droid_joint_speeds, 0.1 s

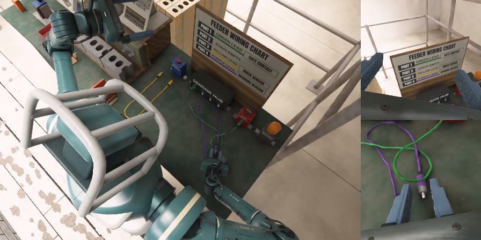R joints 64 58 -123 126 -29 -49 -76, 384 -155 36, 73 38 -56, 46 -89 -1, 28. L joints 88 63 -21 131 -101 87 26, 388 228 592, 91 -35 -23, -40 -87 -27, 110. Torso joints 480. Base. Camera 57 -216 1071, 30 26 -92, 66 -75 0

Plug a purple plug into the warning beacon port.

[-0.11, -0.14, 0.05, -0.21, -0.07, 0.03, 0.10, 0.74, -0.01, 0.00, 0.00, 0.00, 0.00, 0.00, 0.00, 0.00, 0.000, 0.000, 0.000, 0.00]
